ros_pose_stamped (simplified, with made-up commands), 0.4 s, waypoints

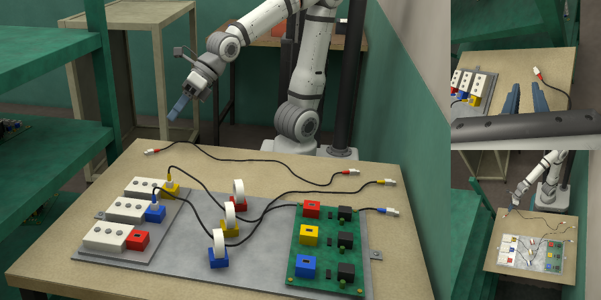R 378 -298 101, 52 -48 -71, -86 -29 -43, 20. Base. Camera 1337 72 519, -87 -21 -45, -23 97 0
pose: {position: {x: 0.3776, y: -0.2984, z: 0.1013}, orientation: {x: 0.707, y: -0.595, z: 0.382, w: 0.020}}
gripper: {position: 0.0200}
base: {forward: 0.0000, left: 0.0000, turn_left: 0.000}

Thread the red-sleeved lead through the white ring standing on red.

pose: {position: {x: 0.3401, y: -0.3028, z: 0.0470}, orientation: {x: 0.828, y: -0.437, z: 0.317, w: 0.153}}
base: {forward: -0.0001, left: 0.0000, turn_left: 0.000}
